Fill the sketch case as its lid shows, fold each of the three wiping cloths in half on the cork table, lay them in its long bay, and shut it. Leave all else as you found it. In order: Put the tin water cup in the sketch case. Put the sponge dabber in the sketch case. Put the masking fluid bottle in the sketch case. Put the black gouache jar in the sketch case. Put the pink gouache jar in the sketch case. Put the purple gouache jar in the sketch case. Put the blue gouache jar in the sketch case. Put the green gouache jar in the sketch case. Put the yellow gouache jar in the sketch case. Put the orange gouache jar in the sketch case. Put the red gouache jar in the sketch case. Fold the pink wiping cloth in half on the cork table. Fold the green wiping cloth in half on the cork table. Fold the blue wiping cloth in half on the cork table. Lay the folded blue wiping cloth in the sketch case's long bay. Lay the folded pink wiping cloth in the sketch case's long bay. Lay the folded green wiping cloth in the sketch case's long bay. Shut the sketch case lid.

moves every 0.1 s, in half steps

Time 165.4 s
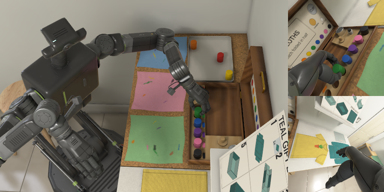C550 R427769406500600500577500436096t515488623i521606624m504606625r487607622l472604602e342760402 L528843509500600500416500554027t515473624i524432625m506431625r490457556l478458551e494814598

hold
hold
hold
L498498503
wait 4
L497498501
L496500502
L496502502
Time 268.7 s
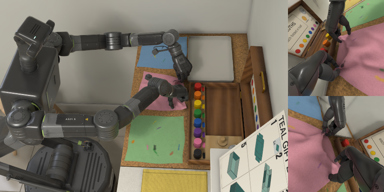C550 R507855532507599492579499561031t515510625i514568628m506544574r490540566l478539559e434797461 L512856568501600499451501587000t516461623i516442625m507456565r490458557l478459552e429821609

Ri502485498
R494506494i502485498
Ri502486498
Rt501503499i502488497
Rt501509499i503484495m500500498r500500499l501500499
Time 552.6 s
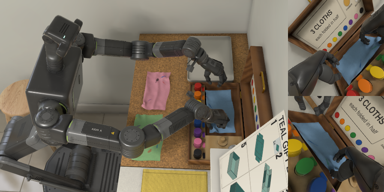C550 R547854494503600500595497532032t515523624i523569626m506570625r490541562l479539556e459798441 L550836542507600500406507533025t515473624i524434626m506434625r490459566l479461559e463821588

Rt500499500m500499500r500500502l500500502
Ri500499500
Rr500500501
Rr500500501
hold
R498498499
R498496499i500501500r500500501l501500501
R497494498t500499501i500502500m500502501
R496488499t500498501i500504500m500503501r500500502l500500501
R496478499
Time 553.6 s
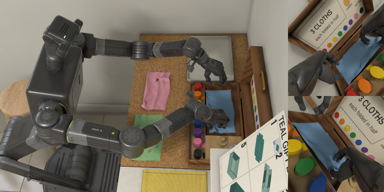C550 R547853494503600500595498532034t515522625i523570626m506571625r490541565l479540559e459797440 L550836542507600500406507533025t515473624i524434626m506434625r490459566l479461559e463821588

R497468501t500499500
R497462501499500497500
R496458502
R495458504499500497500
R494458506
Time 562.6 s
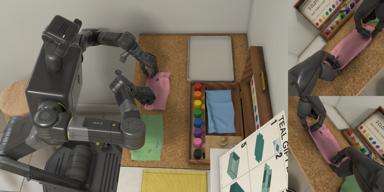C550 R468856534503600500594497533006t515538623i523558624m506559624r490541560l478540554e460795448 L473855579502600499406503534007t515464624i524442625m506442624r490459563l478461557e395836637

Rt501508498i500496500m500497499r500500499l501500499 Lt501490497i499504499m500504499r500500498l501499498
Ri500496499r500501497l501501498 Li499505499m500505499r500500497
Rt501506498m500497499 Lt501493498
Rt500506498i499497499r500501497l500501498 Lt500495498r500500497l500499498
Li500503499m499503498l500500498
Rr500501498 Lt500494498i500504499m499504498r500499497
Ll500499498
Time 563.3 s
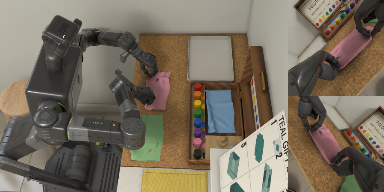C550 R468855534503600500594497533000t516542623i523556625m506556624r490543556l478541551e460795448 L473855579502600499406503534000t516458623i524445624m506445624r490458558l479459553e395836637

Ri500496499 Lm500503499
Rm500498499 Lr499499499
Lr499499499
Rm500497499 Lm500503499
hold
R498500499
Li499504499
Rt500507498
hold
Lt500493498m500504499
Rl500501499
R500498500i499496499 L498498499
R501496498 L499494497501500498500i499504498
R503490499499500497500 L501490498499500497500
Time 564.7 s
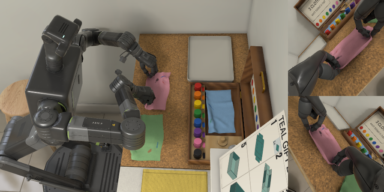C550 R468855534503600500594497533000t516542623i523555625m506556624r490543556l478542551e460795448 L473855579503600499406503534000t516458623i524445625m506446625r490457556l478458551e395836637

R506486499501500496500m499497499 L504484498501500496500
R507478500499500494500 L506478499499500494500i499505499
R509474497499498494500 L507474497500500493500
R509468497500498493500m500497499 L508470495501500491500
R511466498499498490500 L510464495501500491500t500492497m500504498
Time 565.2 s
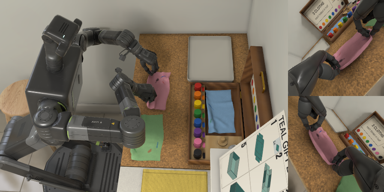C550 R471850534507600500594493534000t515542623i523556625m506556624r490543556l478542551e461792448 L475850579508600499406508534000t516459623i524446625m506447625r490457556l478458551e397836637

R514460497499500490500 L512458496499500490500
R517456497499500490500 L514456497499500490500
R519452496499500490500 L517452497500500488500
R519448496499500487500 L519446496500500488500
R522442495499500487500 L523442494499500487500
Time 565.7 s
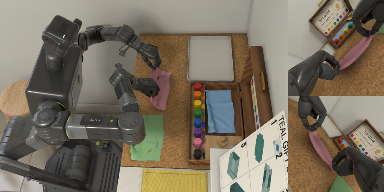C550 R476839533516599499593485534000t515542623i523556625m506556624r490543556l478542551e461785448 L480839578517599499407516534000t516458623i524446625m507447625r490457556l478458551e402833638

R525438495498500489500 L524438492498500489500
R529436493499500490500 L527436491499500490500
R529434493499500490500 L529432493499500490500
R530436491500500493500 L529436493498500492500
R530434491500500493500 L530436491498500492500
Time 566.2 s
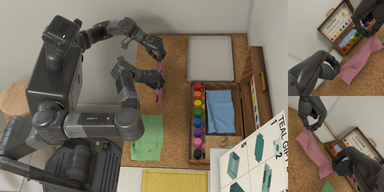C550 R483825532523597498592479534000t515542623i523556625m506556624r490543556l478542551e459776445 L487824577524597498409524534000t516458623i524446625m507447625r490457556l478458551e414828638

R534438489500500493500 L534438489500500493500
R538440486500500493500 L539438485500500493500
R543446482500500493500 L543444482499500494500
R545448479500500493500 L545448479499500494500
R550456475 L550456475499500494500
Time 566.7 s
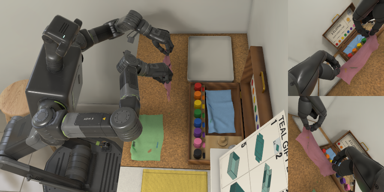C550 R493812528529596497590474534000t515542623i523556625m506556624r490543556l478542551e457770441 L497812573529596497410528534000t516458623i524446625m507447625r490457556l478458551e428823634

R552464472501500496500 L553464470499500494500
R557474468501500496500 L557474468501500496500
R558480466 L560482467501500496500
R561486466499500497500 L560486467501500496500
R562492464499500497500 L559492465
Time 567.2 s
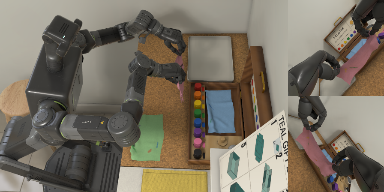C550 R508807521531595497590472534000t515542623i523556625m506556624r490543556l478542551e455769436 L512807566531595497411530534000t516458623i524446625m507447625r490457556l478458551e442821624

R560496463 L559494465
R558498462501500496500 L560496463499500497500
R560498463 L560496463
R560498463 L560496463501500496500
R560496463 L559496465
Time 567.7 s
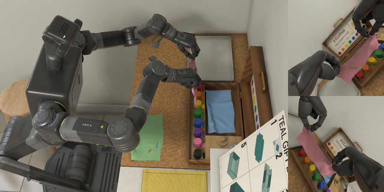C550 R523807512532595497589470534000t515542623i523556625m506556624r490543556l478542551e455771432 L526806557533595497411531534000t516458623i524446625m507447625r490457556l478458551e452820614

R559498465 L559496465
R561498466499500497500 L559498465499500497500
R561500466501500496500 L561500466
R561500466 L561500468499500494500
R560502467 L561500468
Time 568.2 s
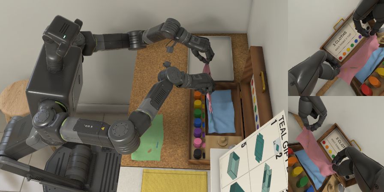C550 R538807504534594497589469534000t515542623i523556625m506556624r490543556l478542551e455774431 L541807550534594497412533534000t516458623i524446625m507447625r490457556l478458551e459818604

R557502471 L557502471
R555502474499500497500 L555502474
R551504476 L549504477
R546502477 L546502477
R542502480 L540502479
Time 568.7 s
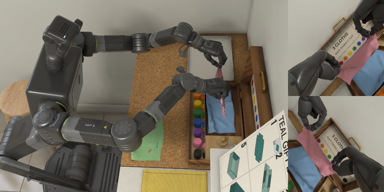C550 R550809499534594497588469535000t515542623i523556625m506556624r490543556l478542551e457776434 L554808544534594497412533534000t516458623i524446625m507447625r490457556l478458551e464814594

R535500483 L535502483
R531502485 L531502485499498497500
R528502487 L528500487
R524502489501500498500 L524500489
R519500489 L518498490
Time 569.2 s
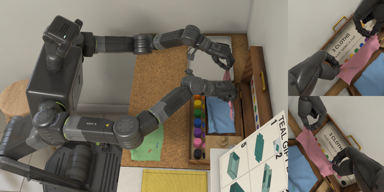C550 R558810495535594497588468535000t515542623i523556625m506556624r490543556l478542551e458778438 L562809541535593497412534533000t516458623i524446625m507447625r490457556l478458551e466811588

R513498492 L513500492
hold
L500498500501500498500
hold
hold
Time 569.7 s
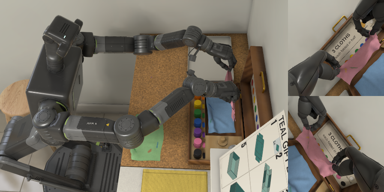C550 R559810495535594497588468535000t515542623i523556625m506556624r490543556l478542551e458778439 L563809540536593497412535534000t516458623i524446625m507447625r490457556l478458551e467811587

hold
hold
hold
hold
R496496499
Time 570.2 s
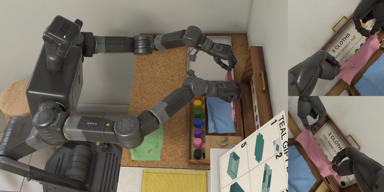C550 R559810495535594497588468534000t515542623i523556625m506556624r490543556l478542551e458778439 L563809540536593497412535533000t516458623i524446625m507447625r490457556l478458551e467811587

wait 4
R501498498 L499496497
R502498497 L502496497
hold
hold
hold
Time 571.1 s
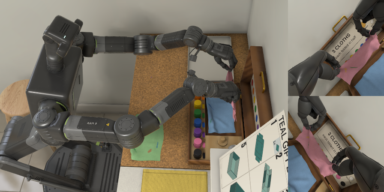C550 R560810494535594497588468534000t515542623i523556625m506556624r490543556l478542551e458778440 L564809540536593497412535533000t516458623i524446625m507447625r490457556l478458551e467810586

hold
L498498499
hold
hold
hold
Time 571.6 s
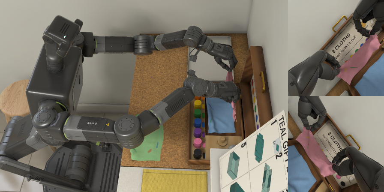C550 R560810494535594497588468534000t515542623i523556625m506556624r490543556l478542551e458778440 L564809540536593497412535533000t516458623i524446625m507447625r490457556l478458551e467810586

hold
hold
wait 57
R498500499 L498500499
R501504498498500499500 L501504498
R504510498 L507508497
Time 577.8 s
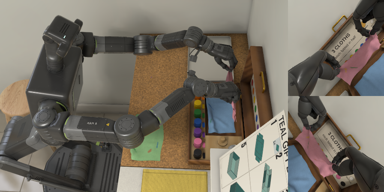C550 R560810494535593497588468535000t515542623i523556625m506556624r490543556l478542551e458778440 L564810539536593497412535533000t516459623i524446625m507447625r490457556l478458551e467810586

R506514499499500497500 L509512497
R508518498 L512514496499502497500
R509522497 L513518494
R509524497499500497500 L513522494
R509526497 L512524496
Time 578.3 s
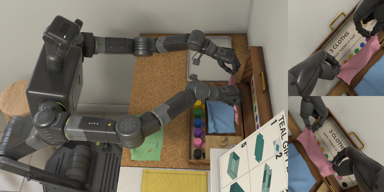C550 R563816494537593497588467535000t515542623i523556625m506556624r490543556l478542551e459781441 L568815538537593496413536534000t516459623i524446625m507447625r490457556l478458551e467811584

R509526497 L509528497
R508528498 L507528497
R507528500 L504530498
R506528499 L500528500
R504528498 L496526499
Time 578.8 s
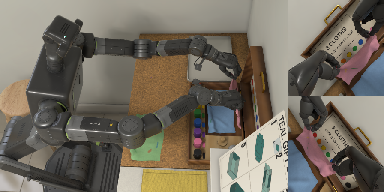C550 R566823494537593496588466535000t515542623i523556625m506556624r490543556l478542551e460785444 L570822538537593497413536534000t516459623i524446625m507447625r490457556l478458551e467814583

R499528497 L487526501
R493528500 L481526500
R487528501 L478524500
R483526501 L477522502
R478522500 L476520504501500503500
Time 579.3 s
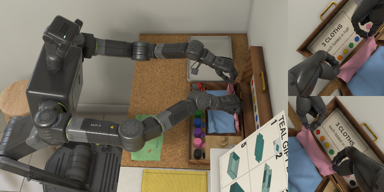C550 R564830494537593496587466535000t515542623i523556625m506556624r490543556l478542551e460789443 L566829539537593497413536534000t516459623i524446625m507447625r490457556l478458551e464820586

R477520499 L476520501
R476522501 L477518499499500504500
R476522501501500503500 L476522501
R476522501499500504500 L477520502501500503500
R476520501499500504500 L475522502501500503500
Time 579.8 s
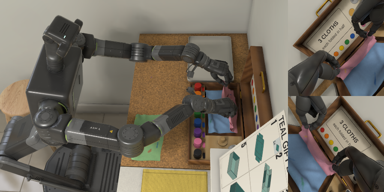C550 R559836494536593496588468535000t515542623i523556625m506556624r490543556l478542551e459791438 L561834539534594497412533534000t516459623i524446625m507447625r490457556l478458551e461824588

R476520501499500504500 L477520502501500506500
R476520501501500506500 L477522502
R477520502 L478520500499500504500
R477520502501500506500 L476522501499500504500
R477520502 L477522502501500506500
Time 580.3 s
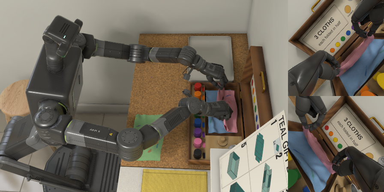C550 R554841495532595497589471535000t515542623i523556625m506556624r490543556l478542551e458793435 L555840539531595497411530534000t516459623i524446625m507447625r490457556l478458551e458828591

R476520501501500506500 L477522502
R476522501501500506500 L478522500501500506500
R478520500501500506500 L478522500
R477520502501500506500 L478520500501500506500
R478520500500500507500 L477522502501500506500
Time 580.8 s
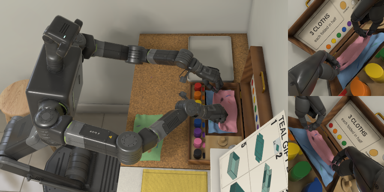C550 R549846495528596498590474534000t515542623i523556625m506556624r490543556l478542551e457795433 L550846540527596498410526534000t516459623i524446625m507447625r490457556l478458551e456832593

R480518501 L480518501501500506500
R483516501499500504500 L484516502499500504500
R486512500501500503500 L487512501
R488508500501500503500 L490508501499500502500
R491504499 L493504500
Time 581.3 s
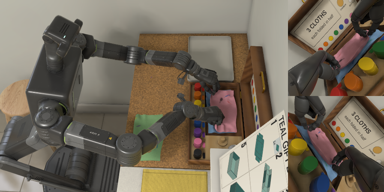C550 R546850495525597498591477534000t515542623i523556625m506556624r490543556l478542551e456796432 L547849540524597497409524534000t516459623i524446625m507447625r490457556l478458551e454834594

L496500499
L496500499502500501500
R497498501
L498498499
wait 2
R497496501499500502500 L498496499
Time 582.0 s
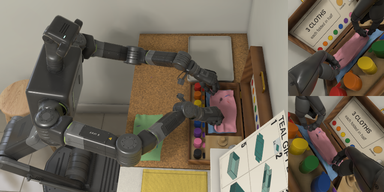C550 R545850495525597498591477534000t515542623i523556625m506556624r490543556l478542551e456796432 L547850540524597498409523534000t516459623i524446625m507447625r490457556l478458551e454834594

Rt500502499i500499499m500500499r500499502l501499502 Lt500497499i499501499m500500499r500501502l501501501
R496496499501500503500t500493501i500506500m500506501r500499504l501497504 L497496501499500502500t499507500i500493500m500493500r501503504l501503503
R496496499t500486501i501510500m500510501r500498508l501498505 L497496501t499513501i500488500m500488501r500502508l501502507
Rt500486501i501510500m500510501r500499505l501498507 L497494501t499515501i501488500m500488501r500501507
R496494499501500503500i500506501l500499505 L498494499501500503500t500510501i500493501m500493501l500500504
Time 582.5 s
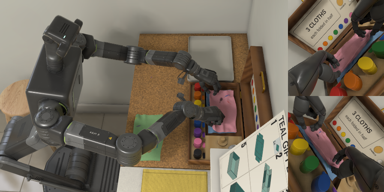C550 R545850495523597498592479534018t515531624i524564625m506564625r490541563l479540556e456796432 L547849540523597498409522534018t515469624i524436625m507436625r490460563l479461557e454834594

R494496501m500502500r500500502 Lt500504500r500500502l500500502
R494494501 L496496499r500500502
Rr500500502 L496496499r500500501l500500501
R496496499501500503500 L496496499499500502500
R496496499r500499501 L497496501501500503500
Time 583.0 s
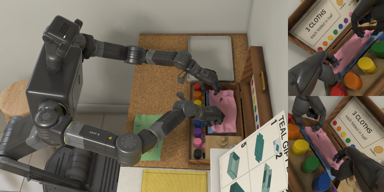C550 R544850496521598498592480534024t515527624i523566626m506566625r490541565l478539559e456795432 L547849540522598498408521534024t515473624i523434626m507434626r490460566l478461559e454833594

R496496499501500503500r500499501 L498496499501500503500
R496496499
R496496499501500503500 L496496499
R496496499 L496496499501500503500
R496496499 L497496501
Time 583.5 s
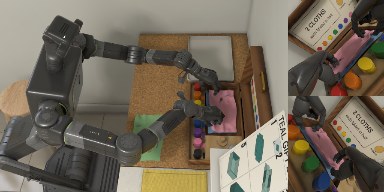C550 R544849496519598498592482534024t515527624i523566626m506566625r490540566l478539559e456795432 L546849540520598498408519534024t515473624i523434626m507434626r490460566l478461559e455833594

hold
hold
hold
R496494499499500502500 L496492499
R494490501501500503500 L496488499499500502500
R493482500499500504500 L494482501501500503500e508486503
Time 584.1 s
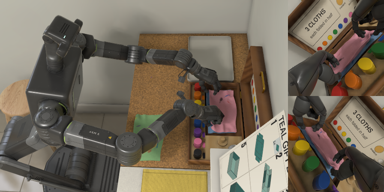C550 R543849496518598498593483534024t515527624i523566626m506566625r490540566l478539559e456794432 L546848540519598498408518534024t515473624i523434626m507434626r490460566l478461559e455832593

R493476500501500506500 L494478501501500506500
R491470499500500507500 L494472501500500507500
R494466498502500508500 L496466499499500509500
R497460498501500510500 L499460497501500510500
R499458497501502510500 L501458498502500508500
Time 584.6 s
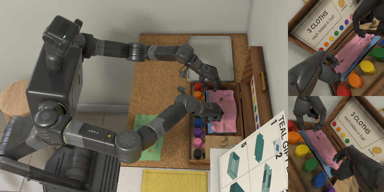C550 R542842496512599499593489534024t515527624i523566626m506566625r490540566l478539559e457790432 L545842540513599498407513534024t515473624i523434626m507434626r490460566l478461559e458827593

R501460496500502507500 L504462498502500508500
R501468496501502506500 L503468499501500506500
R502472497501502506500 L503474499501500506500
R502480497 L501480498
R498488499 L500488500501500503500
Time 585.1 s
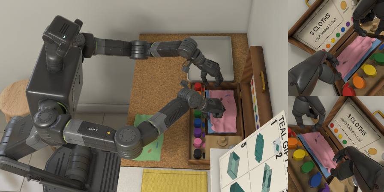C550 R542835495507600499594494532024t515527624i523566626m506566625r490540566l478539559e457787434 L546835540508600499406507535024t515473624i523434626m507434626r490460566l478461559e462822590

hold
hold
R498496499
hold
B496500500
B483500500
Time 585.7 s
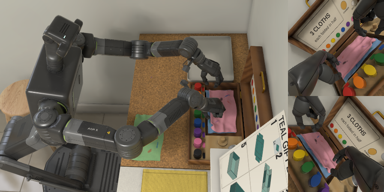C550 R542835495506600499594494532024t515527624i523566626m506566625r490540566l478539559e457786434 L546835540507600499406507535024t515473624i523434626m507434626r490460566l478461559e462821590

R496496499500500500500 B467500501
B455500501
B453500501
B460500501
B476500501
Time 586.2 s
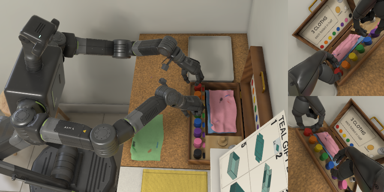C550 R519833498507600499594493533024t515527624i523566626m506566625r490540566l478539559e437786436 L523833543508600499406508534024t515473624i523434626m507434626r490460566l478461559e442821593

hold
hold
hold
hold
hold
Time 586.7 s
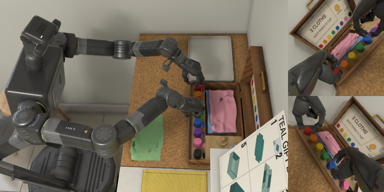C550 R521835498506600499594494533024t515527624i523566626m506566625r490540566l478539559e436786436 L525835543507600499406507534024t515473624i523434626m507434626r490460566l478461559e440821592

hold
hold
L501500498
hold
hold
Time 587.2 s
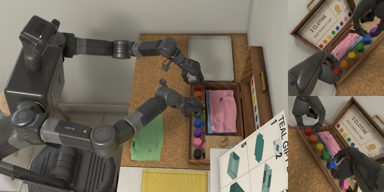C550 R520835498506600499594494533024t515527624i523566626m506566625r490540566l478539559e435786436 L524835543507600499406507534024t515473624i523434626m507434626r490460566l478461559e440821592

hold
R491496496t500497500i500503499m500503500 L491496496t500503501i500497500m500497500
R484498492t500496500i500504499m500504500 L483498493t500504501i500496500m500496500
R471498486i500504500 L470498487t500503500
R460496481 L462498482
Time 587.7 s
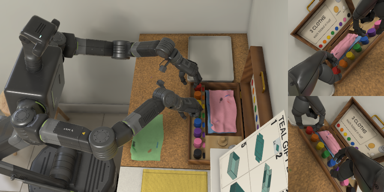C550 R517835496507600499594494533032t515523624i523570625m506570625r490540566l478539559e434786434 L521835542507600499406507534031t515476625i523430626m507430626r490460566l478461559e439822593

R447496475 L449496476
R437496468 L438496471501500503500
R426496463501500503500 L426496466
R416496460 L416496460
R410496455 L411498456
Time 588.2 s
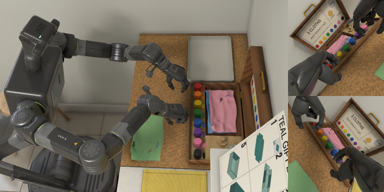C550 R501834488506600500594494533032t515523624i523571626m506570625r490540566l478539559e427785419 L505834534507600499406506534032t515476624i523430626m507430626r490460566l478461559e436828594

R405500452501500503500 L408498454501502503500
R406502450 L409502452
R407504449 L409504450499500504500
R410506448499500504500 L410508448
R410508448501500506500 L411506449499500504500
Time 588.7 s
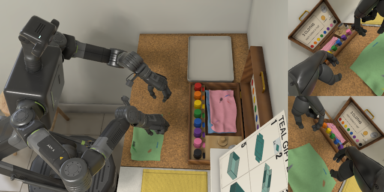C550 R479835476505600500594495533032t515523624i523571626m506570625r490540566l478539559e414785402 L483835522505600499406505534032t515476624i523430626m507430626r490460566l478461559e433834591

R409510450 L411508449
R410512451 L412510452
R415518459501500503500 L418520458501500503500e490520472
R425528465 L425530465
R436536477 L439536477
